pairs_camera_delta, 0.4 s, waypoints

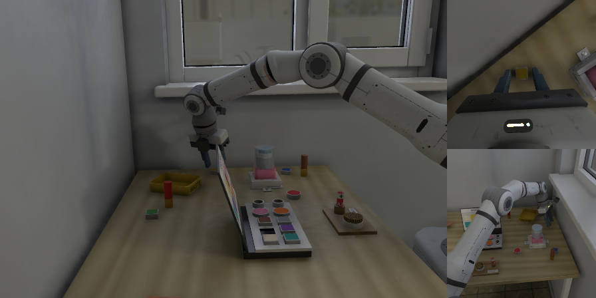R -25 48 1187, 20 82 53, 87 11 -49, 45. Base. Camera 377, -2 -97 -25

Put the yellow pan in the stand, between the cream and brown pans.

position x=+0 y=+9 z=+3 rotation rx=+0.1 ry=-0.1 rz=+0.0 grip=-21 | base forward=+0 left=+0 turn_left=+0.0
